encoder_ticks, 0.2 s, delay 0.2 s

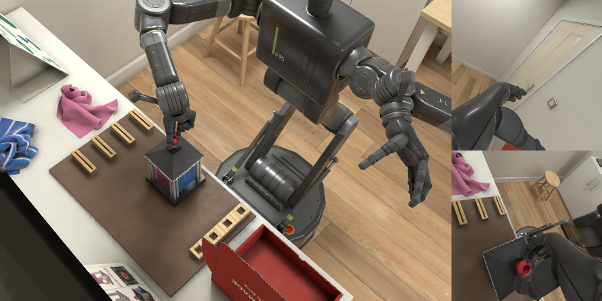R joints 101 19 -95 82 108 -105 -150, 467 -83 1049, 28 19 -94, -78 -52 -34, 46, tips 15 16 124, 23 77 126, 6 77 125, -9 40 66, -21 39 60. L joints 22 99 23 136 46 -101 155, 366 461 1373, 98 12 -19, 12 -99 4, 96, tips 15 12 123, 21 -106 124, 4 -106 125, -13 -107 122, -28 -104 102. Torso joints 332. Base. Camera 969 537 2205, -42 -35 -84, -70 71 5
3195,2268,972,2982,3273,854,338,46,15,16,124,23,77,126,6,77,125,-9,40,66,-21,39,60,2296,3179,2307,3590,2575,898,3809,96,15,12,123,21,-106,124,4,-106,125,-13,-107,122,-28,-104,102,332,0,0,2048

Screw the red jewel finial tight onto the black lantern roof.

3194,2268,972,2981,3271,854,335,33,16,27,124,21,68,126,4,68,125,-10,40,67,-21,39,60,2296,3179,2307,3590,2574,898,3809,96,15,12,123,21,-106,124,4,-106,125,-13,-107,122,-28,-104,102,332,0,0,2048
